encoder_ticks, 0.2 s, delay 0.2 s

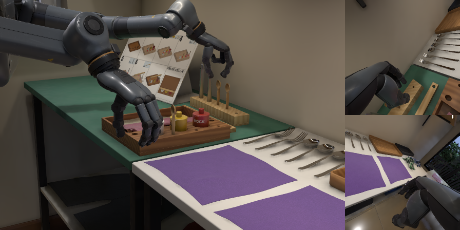R joints 103 136 -122 140 48 -61 76, 412 -489 956, 0 -1 -100, 76 -65 1, 55, tips 16 11 124, 27 82 125, 6 83 125, -16 83 121. L joints 72 27 -58 74 39 -72 55, 740 9 971, 8 1 -100, -99 7 -8, 24, tips 16 -26 124, 25 -67 125, 6 -67 124, -13 -40 66. Torso joints 599. Base. Camera 294 -1378 1264, 20 94 -29, 98 -21 2
3217,3600,657,3644,2596,1353,2914,55,16,11,124,27,82,125,6,83,125,-16,83,121,2863,2357,1392,2890,2496,1225,2678,24,16,-26,124,25,-67,125,6,-67,124,-13,-40,66,599,0,0,2048

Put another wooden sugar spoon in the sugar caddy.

3217,3600,657,3644,2597,1353,2914,56,16,11,124,26,83,125,6,83,125,-15,83,121,2895,2336,1376,2740,2509,1287,2590,24,16,-27,124,25,-67,125,6,-67,124,-13,-40,66,599,0,0,2048
